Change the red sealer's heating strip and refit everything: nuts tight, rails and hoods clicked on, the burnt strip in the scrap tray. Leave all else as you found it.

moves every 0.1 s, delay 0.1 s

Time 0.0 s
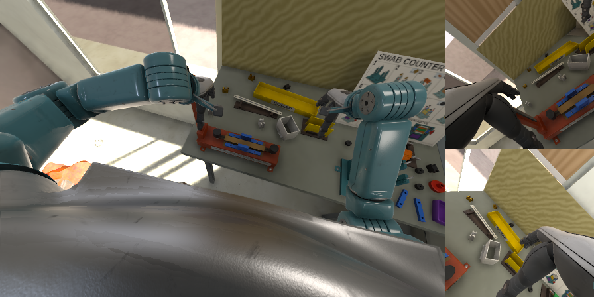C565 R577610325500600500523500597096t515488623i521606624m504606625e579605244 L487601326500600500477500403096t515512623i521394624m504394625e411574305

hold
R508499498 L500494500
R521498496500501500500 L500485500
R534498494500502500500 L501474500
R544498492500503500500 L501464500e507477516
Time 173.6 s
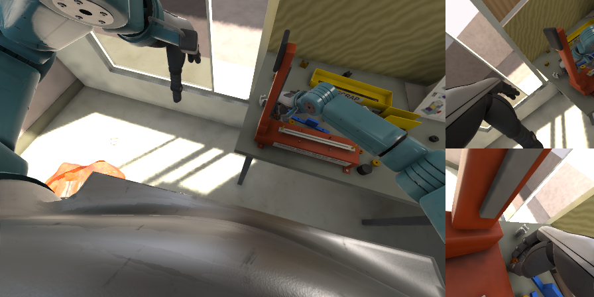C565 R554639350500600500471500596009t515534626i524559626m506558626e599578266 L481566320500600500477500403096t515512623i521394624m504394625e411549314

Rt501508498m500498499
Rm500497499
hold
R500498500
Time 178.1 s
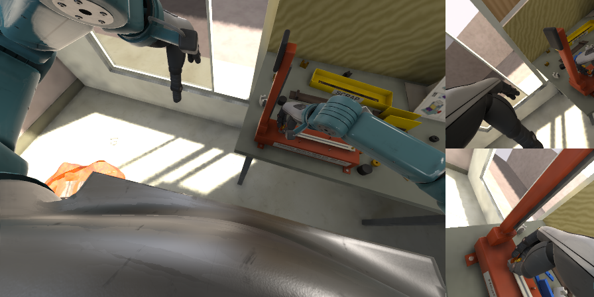C565 R552625326500600500483500599009t515534625i524559625m506558626e612576254 L481566320500600500477500403096t515512623i521394624m504394625e411548313

Rt500498499i500503500m500503499
Rt500497500i500503500m500503500
Rt500491499i500508500m500509499
Rt500487500i500513500m500513500
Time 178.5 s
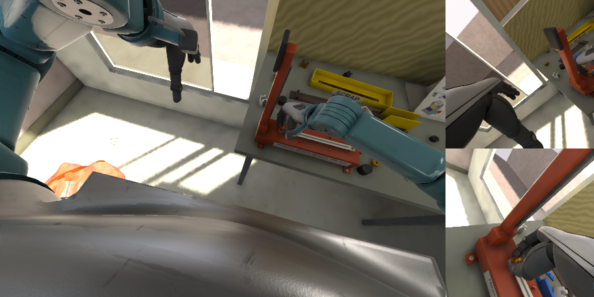C565 R552625326500600500483500599015t515532625i524562625m506561626e612576254 L481566320500600500477500403096t515512623i521394624m504394625e411548313

Rt500490500i500510500
hold
hold
hold
hold
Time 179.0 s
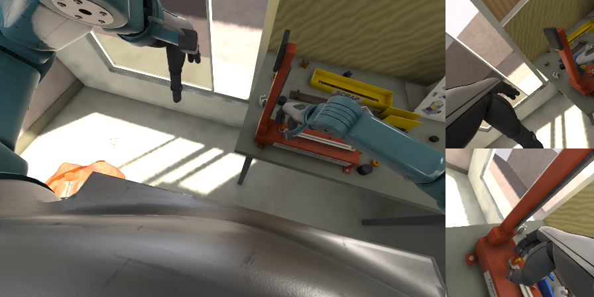C565 R552625326500600500483500599038t515520625i524573625m506573626e612576254 L481566320500600500477500403096t515512623i521394624m504394625e411548313

hold
R500495500e502495502
R500486500e504491504
R500479500
R500477500
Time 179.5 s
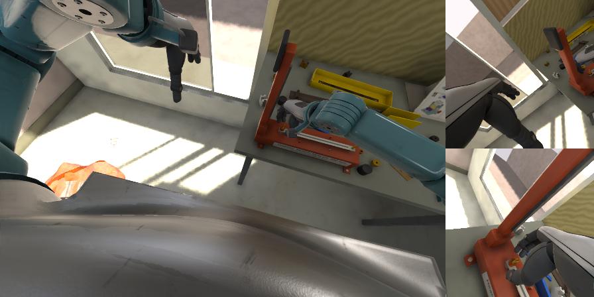C565 R552621326500600500483500599038t515520625i524573625m506573626e613574255 L481566320500600500477500403096t515512623i521394624m504394625e411548313

R505481506500495500500
R515489515500487500500
R523499524500482500500
R528507528500481500500
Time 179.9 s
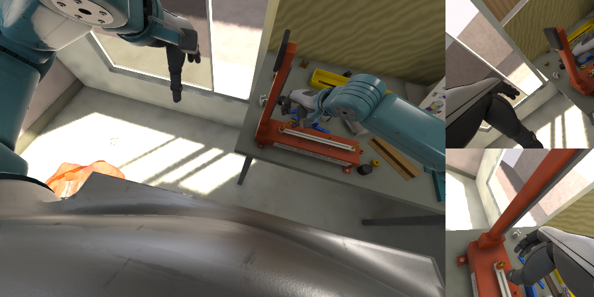C565 R557615330500600500471500596038t515520625i524573625m506573626e615569256 L481566320500600500477500403096t515512623i521394624m504394625e411548313

R526517527500480500500
R521527522500480500500
R514532515501480500500
R509531508501480500500
